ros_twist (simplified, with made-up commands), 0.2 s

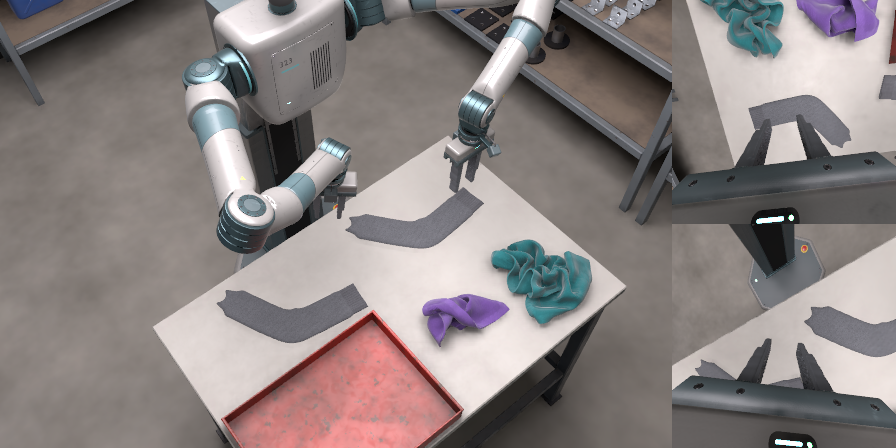R 330 -109 155, -14 -4 -99, 60 79 -11, 47. L 503 207 197, 0 -6 -100, 2 -100 6, 47. Base. Camera 1274 -698 1690, -48 31 -82, 61 79 -6

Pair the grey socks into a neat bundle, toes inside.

right_twist: {linear: {x: -0.016, y: 0.131, z: -0.125}, angular: {x: 0.08, y: -0.21, z: -0.33}}
right_gripper: {position: 0.041}
left_twist: {linear: {x: -0.059, y: 0.138, z: -0.180}, angular: {x: -0.03, y: 0.01, z: 0.01}}
left_gripper: {position: 0.041}
cmd_vel: {linear: {x: 0.000, y: 0.000}, angular: {z: 0.00}}
